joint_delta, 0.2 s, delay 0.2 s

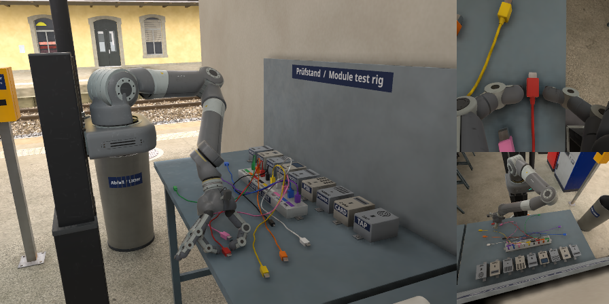R joints -29 89 -51 138 -26 -38 -124, 278 -330 6, -5 -59 -80, -100 0 6, 26, tips 0 -25 156, 30 125 157, 0 24 160, -30 124 157. Torso joints 909. Base. Camera -35 -1163 554, 35 89 -28, 93 -38 -3

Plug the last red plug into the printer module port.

R501506506492491509499492t500503503i500500500m500495500r500500501 T499 B500500500
